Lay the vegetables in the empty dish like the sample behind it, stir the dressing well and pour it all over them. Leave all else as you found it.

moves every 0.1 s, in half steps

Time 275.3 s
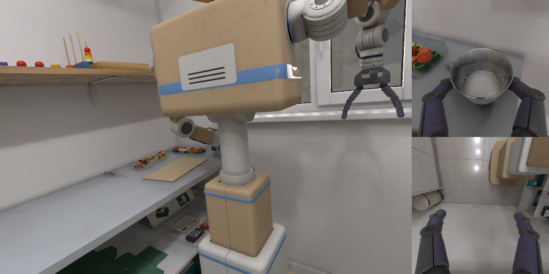C510 R634528428500600500418500558126t500426646i500574647e643421388 L517584587512550586599501486081t500552646i500454647e469528493

Lt500484500i500521498
Lt500499500i500502500
Lt500502500i500498500
Lt500504500i500497500
Lt500508500i500491500
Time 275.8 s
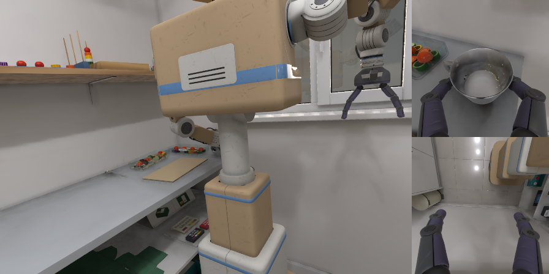C510 R634528428500600500418500558126t500426646i500574647e643421388 L517584587512550586599501486087t500554646i500451647e469528493

Lt500519499i500478499
Lt500514500i500480500
Lt500508500i500488500
Lt500502500
hold
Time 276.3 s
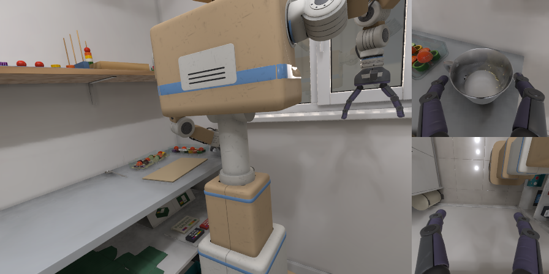C510 R634528428500600500418500558126t500426646i500574647e643421388 L517584587512550586599501486126t500572646i500429647e469528493

Lt500499500
Lt500499500
hold
hold
hold
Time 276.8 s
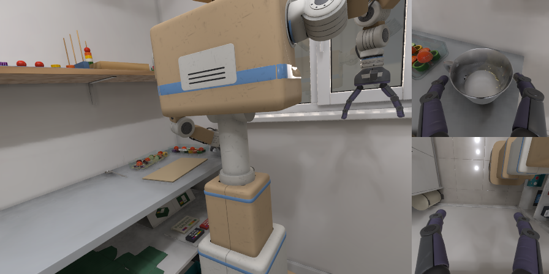C510 R634528428500600500418500558126t500426646i500574647e643421388 L517584587512550586599501486125t500571646i500430647e469528493

hold
hold
hold
L497494493
L495486479
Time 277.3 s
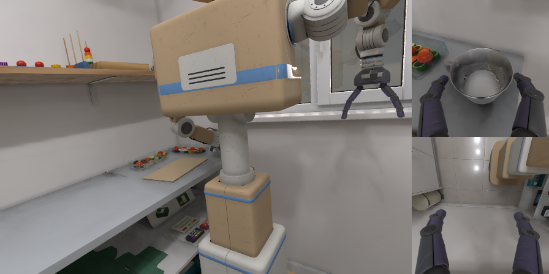C510 R634528428500600500418500558126t500426646i500574647e643421388 L517583587512550586599501485125t500571646i500430647e469528492

L492476463
L490468452e468506468
L490456444e467506467
L490442444
L489428449
